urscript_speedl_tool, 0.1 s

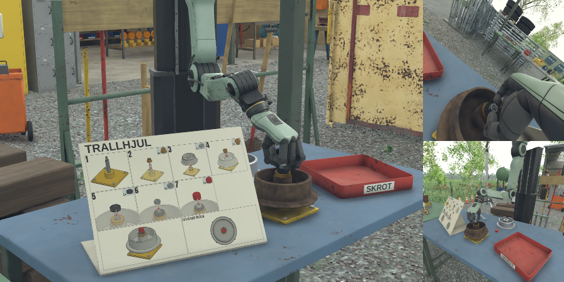R 198 488 1554, 3 100 -2, 72 -4 -69, 12, tips 22 35 128, 23 79 131, 8 52 89, -13 48 79. Base. Camera 614, 0 25 97, 100 0 0

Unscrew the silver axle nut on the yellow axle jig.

speedl(in_tool([-0.004, -0.002, -0.001, -0.03, -0.05, 1.00]), a=5)
rq_move(229)
set_thumb([0.000, 0.000, 0.000])
set_index([0.000, 0.000, 0.000])
set_middle([0.000, 0.000, 0.000])
set_ring([0.000, 0.000, 0.000])
set_base([0.000, 0.000, 0.00])
